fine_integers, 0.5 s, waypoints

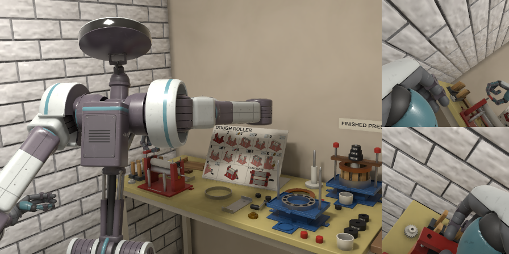R 592 68 171, -2 7 -100, 51 86 5, 8, tips 24 37 133, 27 75 135, 9 56 79. L 136 369 82, 46 -89 -4, -89 -46 -3, 60, tips 21 -18 153, 30 -98 155, 6 -98 155. Base. Camera -1166 -510 675, 96 20 -20, 19 -98 -5
59162,6776,17123,-8213,-29978,-917,752,2442,3744,13269,2749,7521,13530,878,5550,7860,13556,36931,8229,15818,-10013,15450,5984,2149,-1788,15343,2972,-9827,15482,595,-9797,15450,0,0,0

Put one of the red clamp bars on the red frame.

59276,6712,16015,-8793,-30072,-1019,0,2543,4540,12966,2853,6751,13188,879,5553,7851,13529,36946,8200,15816,-10013,15452,5977,2154,-1820,15342,2971,-9847,15484,592,-9787,15450,9,7,1
